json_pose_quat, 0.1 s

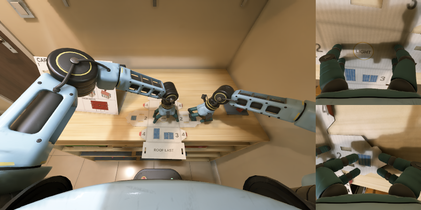R 423 -221 7, 0 26 -97, -3 -97 -26, 36, tips 19 -26 110, 19 27 111, -19 27 111, -19 -26 110. L 423 -46 13, 1 0 -100, 7 -100 0, 112, tips 19 66 131, 19 -66 131, -19 -67 131, -19 68 130. Base. Head 0 54. Camera 124 0 555, 59 0 -81, 0 -100 0
{"right": {"position": [0.423, -0.221, 0.007], "rotation": [0.129, -0.992, 0.013, -0.001], "gripper": 0.036, "thumb": [0.019, -0.026, 0.110], "index": [0.019, 0.027, 0.111], "middle": [-0.019, 0.027, 0.111], "ring": [-0.019, -0.026, 0.110]}, "left": {"position": [0.423, -0.046, 0.013], "rotation": [0.000, -0.999, -0.035, -0.003], "gripper": 0.112, "thumb": [0.019, 0.066, 0.131], "index": [0.019, -0.066, 0.131], "middle": [-0.019, -0.067, 0.131], "ring": [-0.019, 0.068, 0.130]}, "base": [0.000, 0.000, 0.000], "head": [-0.001, 0.941]}

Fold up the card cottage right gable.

{"right": {"position": [0.423, -0.219, 0.021], "rotation": [0.129, -0.991, 0.013, 0.000], "index": [0.019, 0.026, 0.111], "middle": [-0.019, 0.026, 0.110]}, "left": {"position": [0.422, -0.047, 0.006], "rotation": [0.001, -0.999, -0.035, 0.002], "thumb": [0.020, 0.068, 0.130], "index": [0.019, -0.062, 0.133], "middle": [-0.019, -0.059, 0.134], "ring": [-0.019, 0.062, 0.132]}}
